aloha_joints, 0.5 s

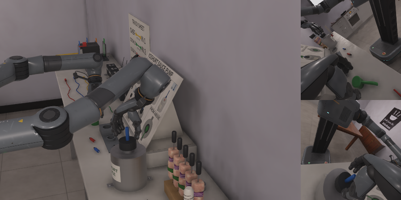R joints 89 28 -54 50 118 -108 -88, 605 -36 1009, 0 0 -100, -74 67 0, 58, tips 17 11 124, 27 85 125, 6 86 125, -16 86 121. L joints 59 77 -59 57 129 -95 -102, 540 489 876, 0 0 -100, 8 100 0, 62, tips 17 -7 124, 27 -86 125, 6 -86 125, -16 -86 121. Torso joints 572. Camera 417 -1247 1600, 20 91 -36, 97 -23 -3
[1.034, 1.341, -1.037, 0.992, 2.247, -1.652, -1.778, 0.65, 0.017, -0.007, 0.124, 0.027, -0.086, 0.125, 0.006, -0.086, 0.125, -0.016, -0.086, 0.121, 1.547, 0.490, -0.944, 0.875, 2.060, -1.890, -1.537, 0.60, 0.017, 0.011, 0.124, 0.027, 0.085, 0.125, 0.006, 0.086, 0.125, -0.016, 0.086, 0.121, 0.572]

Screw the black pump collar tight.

[1.034, 1.341, -1.037, 0.992, 2.247, -1.652, -1.777, 0.64, 0.017, -0.007, 0.124, 0.027, -0.086, 0.125, 0.006, -0.087, 0.125, -0.016, -0.086, 0.121, 1.497, 0.489, -0.951, 0.904, 2.033, -1.854, -1.555, 0.65, 0.017, 0.008, 0.124, 0.027, 0.086, 0.125, 0.006, 0.086, 0.125, -0.016, 0.086, 0.121, 0.572]
